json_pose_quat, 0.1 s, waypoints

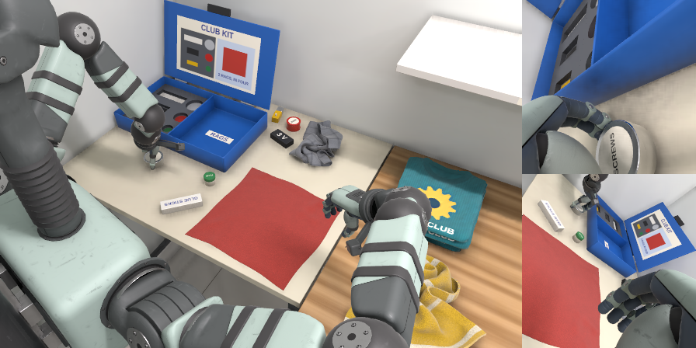R 440 -249 193, 5 16 -98, 30 94 17, 36, tips 12 15 104, 18 64 105, 3 64 105, -10 64 102. L 413 347 16, -13 10 -99, -61 -79 0, 49, tips 13 -8 105, 20 -70 105, 6 -68 105, -9 -34 51. Base. Camera -47 -505 853, 52 49 -70, 67 -74 -1
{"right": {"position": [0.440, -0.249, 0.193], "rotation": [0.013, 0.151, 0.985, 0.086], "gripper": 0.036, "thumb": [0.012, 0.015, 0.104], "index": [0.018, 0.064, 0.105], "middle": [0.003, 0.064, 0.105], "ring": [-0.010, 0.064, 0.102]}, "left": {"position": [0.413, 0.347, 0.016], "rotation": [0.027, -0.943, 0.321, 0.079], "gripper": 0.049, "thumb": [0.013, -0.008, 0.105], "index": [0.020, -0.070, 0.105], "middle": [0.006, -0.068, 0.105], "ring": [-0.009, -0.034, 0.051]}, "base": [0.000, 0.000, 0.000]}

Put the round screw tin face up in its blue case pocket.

{"right": {"rotation": [0.014, 0.155, 0.984, 0.088], "index": [0.018, 0.063, 0.105], "ring": [-0.010, 0.065, 0.102]}, "left": {"position": [0.414, 0.347, 0.050], "rotation": [0.034, -0.925, 0.372, 0.072], "gripper": 0.035, "thumb": [0.014, -0.022, 0.104], "index": [0.019, -0.063, 0.105], "middle": [0.005, -0.061, 0.104], "ring": [-0.009, -0.034, 0.048]}}
